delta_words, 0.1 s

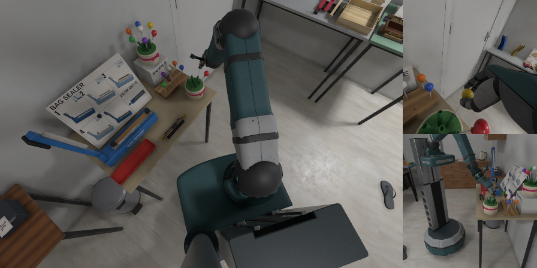R 0 755 771, -38 91 19, 32 -6 95, 22, tips 15 30 124, 23 68 127, 3 67 127. Camera 938, 0 91 42, 100 0 0

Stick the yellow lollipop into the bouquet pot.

R down 1 open 1t500499500i500501500m500501500
